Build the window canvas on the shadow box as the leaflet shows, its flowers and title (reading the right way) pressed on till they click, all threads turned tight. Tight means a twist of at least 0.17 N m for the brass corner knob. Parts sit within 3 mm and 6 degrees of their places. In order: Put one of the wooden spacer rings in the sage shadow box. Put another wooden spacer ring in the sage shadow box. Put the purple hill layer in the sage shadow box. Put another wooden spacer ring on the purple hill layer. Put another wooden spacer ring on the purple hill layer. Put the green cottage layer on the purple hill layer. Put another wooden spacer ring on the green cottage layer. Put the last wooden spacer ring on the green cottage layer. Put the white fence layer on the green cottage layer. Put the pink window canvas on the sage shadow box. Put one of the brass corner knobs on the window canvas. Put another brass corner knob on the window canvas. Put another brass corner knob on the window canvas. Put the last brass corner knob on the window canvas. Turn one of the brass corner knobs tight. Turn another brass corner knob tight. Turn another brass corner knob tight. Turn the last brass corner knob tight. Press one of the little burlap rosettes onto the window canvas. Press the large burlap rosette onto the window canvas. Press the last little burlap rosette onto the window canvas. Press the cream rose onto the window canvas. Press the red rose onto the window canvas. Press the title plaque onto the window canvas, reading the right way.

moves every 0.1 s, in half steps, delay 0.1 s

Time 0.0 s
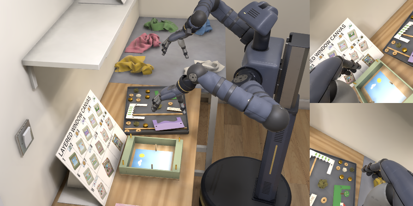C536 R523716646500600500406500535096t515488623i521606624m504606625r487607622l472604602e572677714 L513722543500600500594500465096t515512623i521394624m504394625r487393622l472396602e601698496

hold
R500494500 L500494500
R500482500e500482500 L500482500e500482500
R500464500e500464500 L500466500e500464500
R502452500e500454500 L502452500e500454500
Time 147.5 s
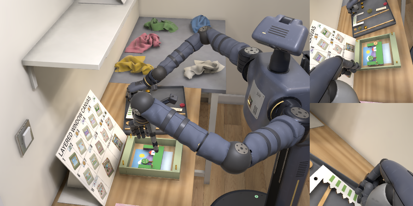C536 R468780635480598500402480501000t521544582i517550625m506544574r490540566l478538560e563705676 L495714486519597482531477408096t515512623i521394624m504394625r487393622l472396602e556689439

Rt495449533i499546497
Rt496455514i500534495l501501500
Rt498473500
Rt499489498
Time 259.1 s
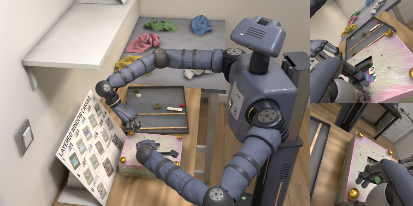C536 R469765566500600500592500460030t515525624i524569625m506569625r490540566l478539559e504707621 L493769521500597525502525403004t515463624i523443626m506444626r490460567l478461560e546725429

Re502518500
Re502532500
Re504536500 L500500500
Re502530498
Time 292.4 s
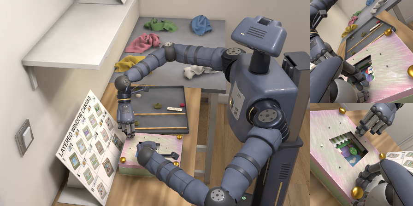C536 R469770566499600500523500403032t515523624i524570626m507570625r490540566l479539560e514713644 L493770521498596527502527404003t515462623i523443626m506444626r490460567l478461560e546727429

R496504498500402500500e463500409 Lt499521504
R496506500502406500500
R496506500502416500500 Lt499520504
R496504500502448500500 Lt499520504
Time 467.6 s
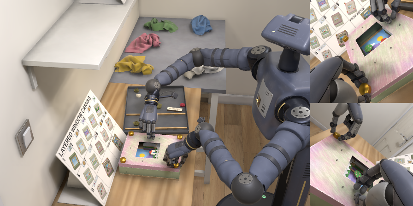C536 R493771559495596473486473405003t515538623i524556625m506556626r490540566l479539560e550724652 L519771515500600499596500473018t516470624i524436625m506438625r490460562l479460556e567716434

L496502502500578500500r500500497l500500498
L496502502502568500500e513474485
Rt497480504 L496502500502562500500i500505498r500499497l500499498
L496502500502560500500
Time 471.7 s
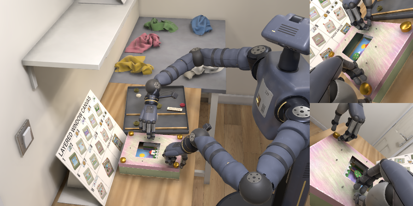C536 R493771559495596473486473405003t515538623i524556625m506556626r490540566l479539560e550723652 L519770515501600500587499451032t515477625i524430625m506430625r490460566l479460559e571710429

L496504502500412500500
Rt498481504 L496504500500412500500
L496504502498422500500
L496504502498452500500e467510540
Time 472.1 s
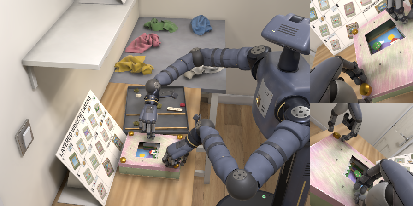C536 R493771559495596473486473405003t516539623i524556625m506556626r490540566l479539560e550724652 L519770515500600501599500510032t515477625i524430625m506430625r490460566l479460559e563715437

hold
L496502498498496498500
hold
hold
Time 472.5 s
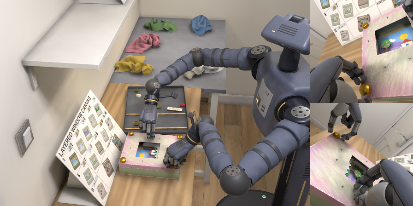C536 R493771559495596473486473405003t516539623i524556625m506556626r490540566l479539560e550724652 L519770515500600500597500525032t515477625i524430625m506430625r490460566l479460559e559717442

hold
Rt497480504 Le506524500
R502528504 Le512546501
Le516556503
L496504502e516556505
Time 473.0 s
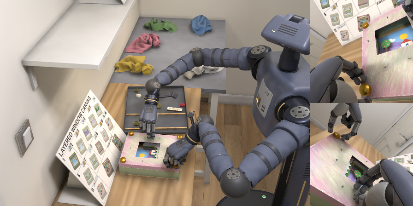C536 R493771559495596473486473405002t515539624i524556625m506556626r490540566l479539560e550724652 L519770515500600500597500525032t515477625i524430625m506430625r490460566l479460559e560721442

L496504502e516554507
Le512538505
L496502500
Rt498479503
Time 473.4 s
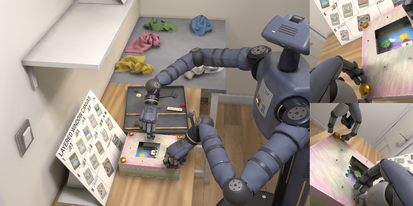C536 R493771559495596473486473405002t515539624i524556625m506556626r490540566l479539560e550724652 L519771515500600500597500525032t515477625i524430625m506430625r490460566l479460559e563732444

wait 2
Lt500494500i500504500m500504500
hold
L496502502500502500500t500494500i500504500m500504500
Lt500498500i500504500m501504500
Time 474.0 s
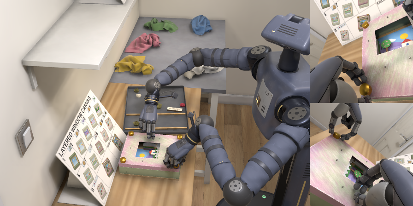C536 R493771559495596473486473405003t515539624i524556625m506556626r490540566l479539560e550724652 L519771515500600500597500525025t515473625i524433625m506433625r490460566l479460559e563732444

Lt500500499i500504500m501504500
L496502500500502498500t501498499i500499500m500499500
Rt498479503 L496502500500504498500t501493498i499500499m500500499r500500499
L496502500500510500500t501489498i499503499m499502499r500500497l500500497
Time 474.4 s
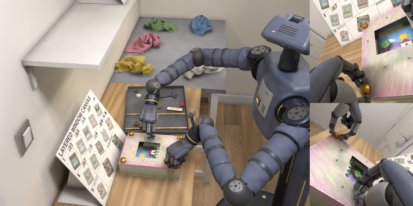C536 R493771559495596473486473405003t515539624i524556625m506556626r490540566l479539560e550724652 L519771515500600500597500523021t515472624i524436625m507436625r490460566l479460559e564732443

L496502500500536500500t501488497i499505499m500504499
L496502500500564500500r500500497
L496502500500580500500t501489497r500500497l501499498
L494502500500586500500l501499498
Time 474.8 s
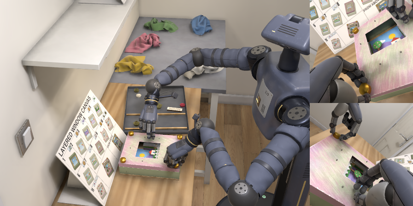C536 R493771559495596473486473405003t515539624i524556625m506556626r490540566l479539560e550724652 L519771515500600499600500498018t515470624i523436625m506436625r490460563l479460556e568729438

Rt498479503 L494502502500584500500r500500497l500499498
L496502502502580500500r500500497l500500498
L496502502502574498500e511470481
L496502502502568498500t499490498r500499498l500499498
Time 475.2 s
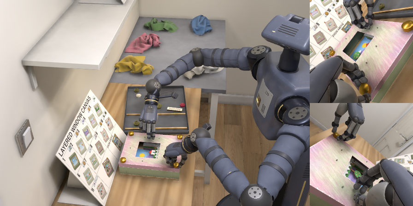C536 R493771559495596473486473405003t515538624i524556625m506556626r490540566l479539560e550724652 L519771515500600499581499442018t516469624i523436625m506436625r490460559l479459554e574724430

L496502502502564500500
L496502502502562500500
L496502502500564500500t500489497r500499499l500500499
L496502502500568500500
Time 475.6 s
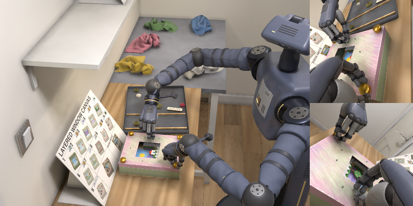C536 R494771559495596473486473405003t515538624i524556625m506556626r490540566l479539560e550724652 L519771515500600500545500411018t515469624i523436625m506436625r490459558l478458552e574720429

Rt499480504 L496502502500576500500
L496504504500582498500t500490497r499499499
L496502504500588498500
L498502504500590500500e446502558
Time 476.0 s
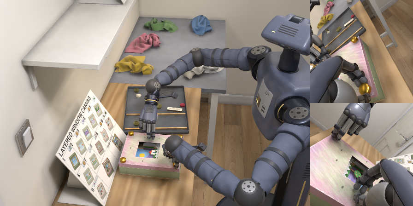C536 R493770559495596473486473405003t515538624i524556625m506556626r490540566l479539560e550724652 L519771515499600500493500400018t515469624i523436625m506436625r490458557l478459551e567722435

L498502502498592500500
L498502502498592500500
Rt498480503 L498502502498586500500
L498502502498574500500e462486555
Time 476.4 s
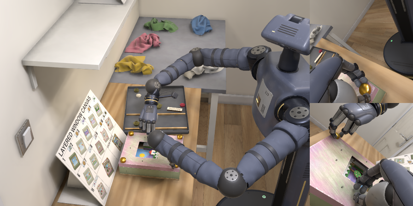C536 R493770559495596473486473405003t516539624i524556625m506556626r490540566l479539560e550723652 L518771515499600501433500426019t515470624i523436625m506436625r490458556l478459551e557722448

L498502502498544498500
L498502500498516498500
hold
L498502502
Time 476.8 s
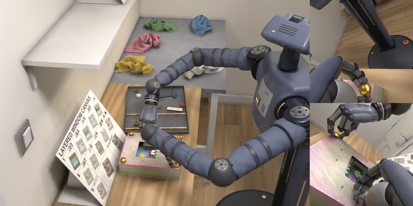C536 R493770559495596473486473405003t516539624i524556625m506556626r490540566l479539560e550723652 L518771516500600501412501453019t515470624i523436625m506436625r490458556l478459551e552721455

L498502502t500491498i500503499m500502499r500499500
Lt500497500i500501500m500501500
Rt497479502 L498502500498498500500t500501500i500499500m500499500r500501500
L498502500498496500500t500502500i500497500m500497500r500501500
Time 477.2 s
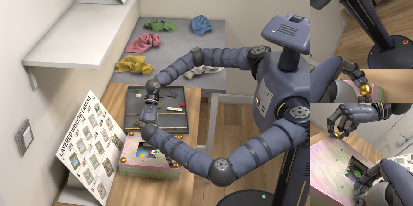C536 R493770559495596473486473405003t516539624i524556625m506556626r490540566l479539560e550723652 L519771516500600501412501453020t515471625i524436625m506436625r490457556l478459551e551721455

L498500500498488500500t500503499i500496500m500496500
L496500500498458500500t500503499i500495500m500495500
L496500500500424500500t500504499r500500503l500500503
L496502498500404500500t500503500r500501504l500501503e554506426
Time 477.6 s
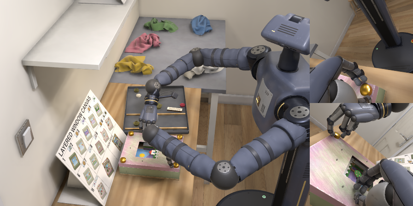C536 R493771559495596473486473405003t515539623i524556625m506556626r490540566l479539560e550724652 L519770516500600500423500436028t515475624i524431625m506432625r490458556l478459551e553721453

Rt498479504 L496502498500396500500r500501507l501502506
L498502500500396500500m500499500
Rt498480504 L498502502500398500500r500500504l500500503e559490436
L496502502502406500500r500500502l500500502
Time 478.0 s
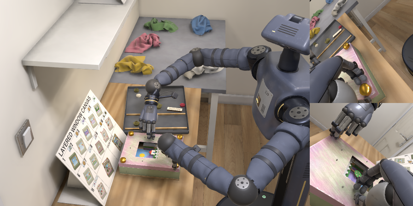C536 R493771559495596473486473405003t515538623i524556625m506556626r490540566l479539560e550724652 L519770516500600499487499401032t515477624i524430625m506430625r490460564l479461557e565722438

L496502500502416502500r500500502
Rt498481504 L498502500500424502500
L498502500500430500500l501500501
L496502500502432500500
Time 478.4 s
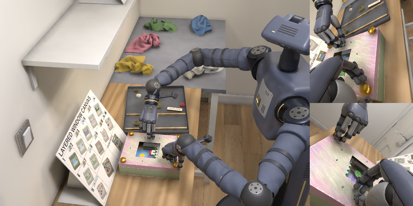C536 R493771559495596473486473405003t515538623i524556625m506556626r490540566l479539560e550724652 L519770515500600499546499411032t515477624i524430625m506430625r490460566l478461559e573719429

Rt499481504 L496502502502430500500
L496502502500426500500
L496502502500422498500
R500528504t499481504 L496504502500414500500
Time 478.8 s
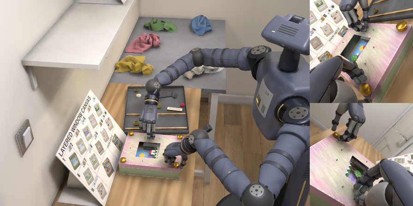C536 R493771559495596473486473405003t515539623i524556625m506556626r490540566l479539560e550724652 L519770515500600500584500446032t515477624i524430625m506430625r490459566l479461559e574721429

L496504500498406500500e456528547
L496504500498406500500
L496504502498416500500
L496504502498448498500
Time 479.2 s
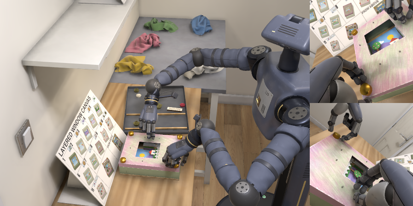C536 R493771559495596473486473405003t515539624i524556625m506556626r490540566l479539560e550724652 L519770515500600500600500509032t515477624i524430625m506430625r490459566l479461559e567727438

L496504500498480498500
hold
L498504500
Rt498481503 Lt500496500i500503500m500503500
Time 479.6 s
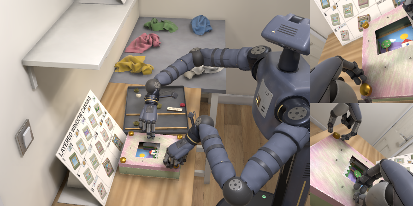C536 R493770559495596473486473405003t516539624i524556625m506556626r490540566l479539560e550724652 L519771515500600500597500525032t515477624i524430625m506430625r490459566l479461559e563730443

Li500504500m500504500
Lt500496500i500504500
Rt498480503 Lt500496500i500504500m500504500
Li500504500m500504500
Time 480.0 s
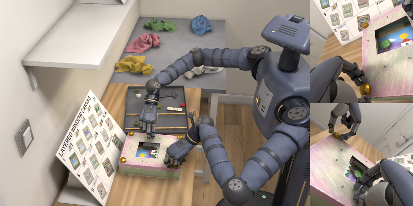C536 R493771559495596473486473405002t516539624i524556625m506556626r490540566l479539560e550724652 L519771515500600500597500524024t515473624i524434625m506433625r490459566l479461559e563730443

Rt497480503 L496502502500502500500t500497500i500504500m500504500
L496502502500504500500t500499500i500501500m500499500
L496502500500504500500t501495498i500502499m500500499r500500499l500500499
L496502500500510498500t501490497i499504498m500503498r500500497l500500497
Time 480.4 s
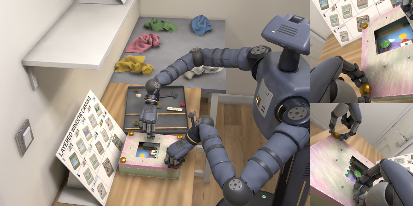C536 R493771559495596473486473405003t515538624i524556625m506556626r490540566l479539560e550724652 L519771515500600500597500523021t515472624i524436626m506436625r490459566l479461559e563730443

L496504502500536498500t501490497e518482471
L496502502500564500500i499505499m500504499r500500497l501500497
L496502500502580500500r500500497l501499498
L496502500502586500500l501499498
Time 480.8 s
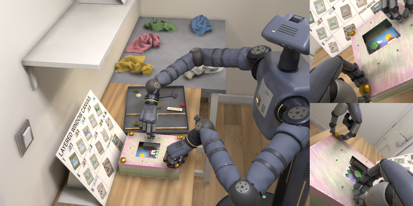C536 R493771559495596473486473405003t515538624i524556625m506556626r490540566l479539560e550723652 L519771516500600499600500490018t515470623i523436625m506437624r490460562l479460556e567727438

L496502502500584500500r500500497l500500498
L496502502500578498500l500500498
L496502502502572498500t500491498r500499497l500500498e511472483
L496502502502566500500
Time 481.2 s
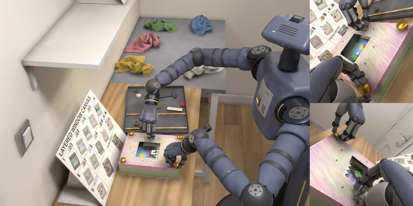C536 R493771559495596473486473405003t515538624i524556625m506556626r490540566l479539560e550723652 L519771516500600499577499436018t516470624i523436625m506437624r490460559l479460553e574722429

L496502500500564500500r500499498l500499498
L496502500500562500500
L496502502500564500500
L498502502500568498500r499499499l500499499
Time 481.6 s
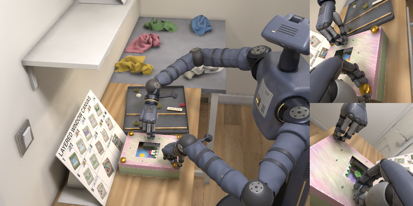C536 R493771559495596473486473405003t515538624i524556625m506556626r490540566l479539560e550724652 L519771515499600499540500408018t515470624i523436625m506437624r490459557l478459551e573718429

L496502500500574498500
L498502502500582500500
L498502502500588500500
L498502502500592498500e448502556
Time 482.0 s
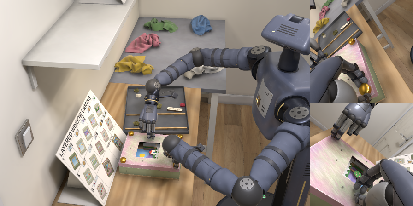C536 R493771559495596473486473405003t515538624i524556625m506556626r490540566l479539560e550723652 L519771515499600500485500401018t517470624i523436625m506437624r490458556l478458551e567720434

Rt498480503 L498502502500592498500t497491498r500499499
L496502502500592500500
L496502502498586500500
L496502504498574500500e460490559
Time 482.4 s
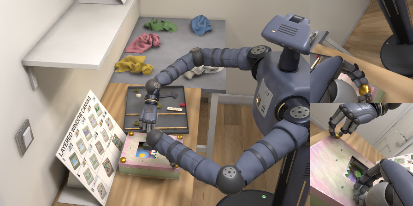C536 R493771559495596474486473405003t515538624i524556625m506556626r490540566l479539560e550723652 L519771515500600501427500432017t518470624i523438625m506437624r490457556l478458551e557721447

L494502504498544500500t494491497i500502499
hold
Lt492491497
L496502504500500502500
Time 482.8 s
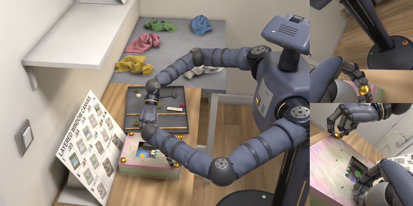C536 R493771559495596474486473405003t515538624i524556625m506556626r490540566l479539560e550723652 L519771515500600500412500453017t519470624i523438624m506437624r490457556l478458550e551720455

Rt498481503
hold
Lt495493498i500501500m500503499
Lt498498500m500501500
Rt498482503 L496504504500498500500t500501500i500499500m500499500
L496502504500496500500t500502500i500498500m500498500
Rt498482504 L496502502498488500500t500503500i500496500m500496500
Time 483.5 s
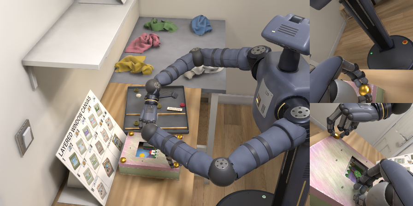C536 R493771559495596474486473405003t515538624i524556625m506556626r490540566l479539560e550723652 L519770515500600501412500453020t518472625i524438625m506436625r490457556l478458550e551720455

L496500500498466500500t499503500i500496500m500496500
L496502500500442500500m500497500
L496502498500426500500e538502443
L494504498500420500500t499501499i500498500m500499500r500502504l500502504
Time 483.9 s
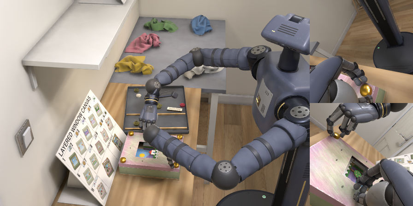C536 R493770559495596473486473405002t515540625i524556625m506556626r490540566l479539560e550723652 L519770516500600500425500434027t518475625i524433625m506432625r490457556l478458550e555721450

Rt498480502 L494504500500424500500t498501500i500497501m500499501r500501503l501503504
L496504500502436500500t498501500m500499501r500502507l500501504
L496504500502462500500m500499500r500501504l500500502
Ll500500502
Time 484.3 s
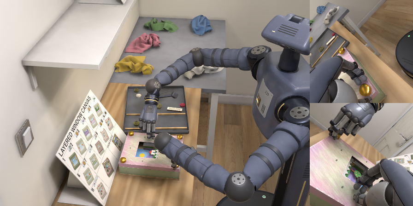C536 R493770559495596473486473405003t515539624i524556625m506556626r490540566l479539560e550724652 L519770516500600500469500405031t516476624i524430625m506430625r490459560l478460554e563721439

L496502502500498500500r500500502
Lr500500502l501500502
Lr500500502
Lt500496500i500505500m500504500r500500502l501501503
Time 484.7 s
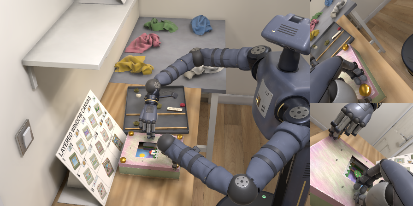C536 R493771559495596473486473405003t515539624i524556625m506556626r490540566l479539560e550724652 L519771516500600500476500403031t515476624i524430626m506430625r490460564l478460557e564721438

Lt500489500i500511500m500511500r500500502
Lt500490498i499506499m500504499r500500501l500500501
Lt499500500i500504499m500501500l500500501
Lt501489497i499507498m500505498r500500499l500500499
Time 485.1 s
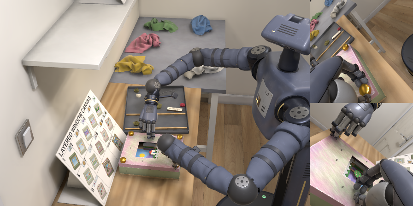C536 R493771559495596473486473405003t515538624i524556625m506556626r490540566l479539560e550724652 L519771516500600500475500403020t515471624i524437626m506436625r490460566l479461559e564721438

Lt502474490i498515495m499514495r500500497l500500498
L496502502500502500500t503469488i497516495m499515494l501500497
Rt497480503 Lt503471488r500500497l501499497
L496502502500502500500r500500497
L496502502500504500500t503467485i498517493m499515493l501499498
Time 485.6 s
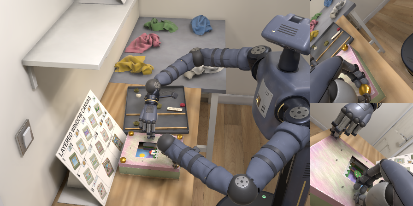C536 R493771559495596473486473405003t515538624i524556625m506556626r490540566l479539560e550724652 L519771516499600500475500403016t515469624i523439625m506438625r490460563l479461556e564721438

R500528506 L496502502500506498500t504466484i498519492m499516492r500500497l500500498
Rt498481503 L496502502500510498500t504464483m500517492l500500498e491494507
L494502504500514500500t505461480i496520491m500519490r500499497l500500498
L496502504500518500500t504462481i495519492m500519491l500499498
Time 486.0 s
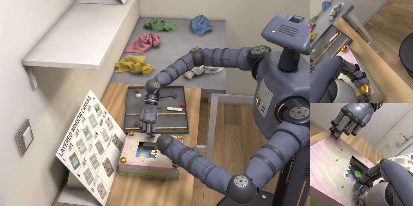C536 R493771559495596474486473405003t515538624i524556625m506556626r490540566l479539560e550723652 L519771515500600500470500405015t516469624i526440625m506438625r490460560l479460554e564721438

L496502502500520500500t502466484i495516493m499516492r500499498l500499498
Lt502464483i495517493m499517492r500499498
Lt501465484m498516492l500499499
Lt500466484i495517493r500499499
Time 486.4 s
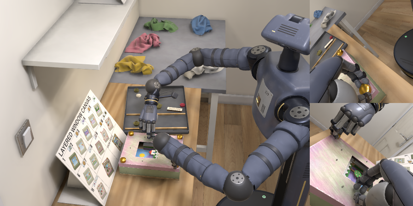C536 R493771559495596473486473405003t515539623i524556625m506556626r490540566l479539560e550723652 L519771516499600500459500409015t518469624i525440625m506438624r490459557l478459551e562721441

Lt500467485m500515493r499499499
Lt500468485
Rt498481504 L496502504500502500500t500467485
L496502502500504500500r500499500
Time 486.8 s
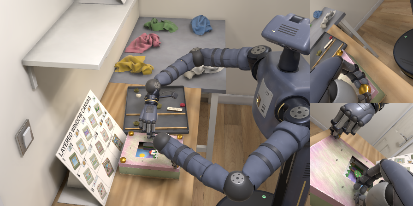C536 R493771559495596473486473405003t515538623i524556625m506556626r490540566l479539560e550724652 L519771515499600500459500409015t517469624i523439625m506438624r490458556l478458551e562721441

L496502502500504498500
L496502502500504498500
L496502502500504500500
L496502502500504500500
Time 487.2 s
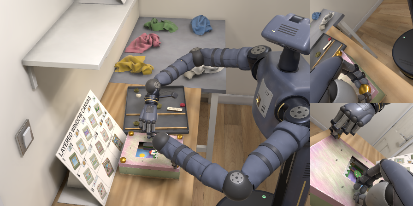C536 R493770559495596473486473405003t515539624i524556625m506556626r490540566l479539560e550723652 L519771515500600500457500410015t517469624i523439625m506438625r490457556l478458551e561721441

L496502502500504500500
L496502502500504500500
L496502502500504500500t498467485
L496502502500504498500
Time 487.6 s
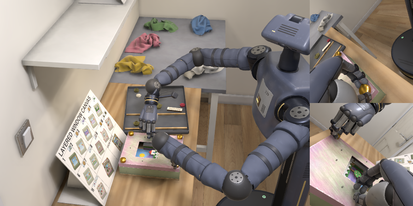C536 R493770559495596473486473405003t515539624i524556625m506556626r490540566l479539560e550723652 L519771515499600500455500411015t518469624i523439625m506438624r490457556l478458551e561721442

Rt497480503 L496502502500506498500
hold
L496502502498504500500
L496502502498504500500
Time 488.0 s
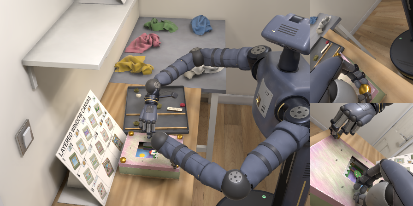C536 R493770559495596473486473405003t515539624i524556625m506556626r490540566l479539560e550723652 L519771515500600500452500412015t518469624i523439625m506438624r490457556l478458551e560721442

Rt497480502 L496502502500506500500
Lt497467485
L496502502500504500500
L496502502500504500500
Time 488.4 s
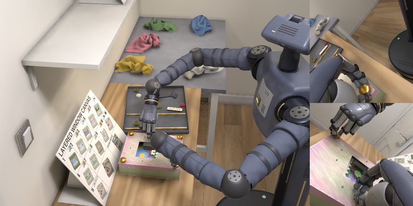C536 R493771559495596473486473405003t515538623i524556625m506556626r490540566l479539560e550723652 L519771515499600500450500414015t518469624i523439625m506438625r490457556l478458551e560721443

L496502502500504500500
L496502502500506500500
Rt498481504 Lt496467485
L496502502500504498500
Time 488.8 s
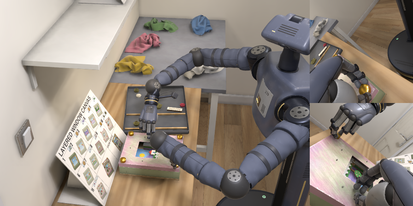C536 R493771559495596473486473405003t515538623i524556625m506556626r490540566l479539560e550724652 L519771515499600500447500415015t517469624i523439625m506438625r490457556l478458551e559721443

L496502502500504498500
L496502504498506500500
hold
L496502502500504500500
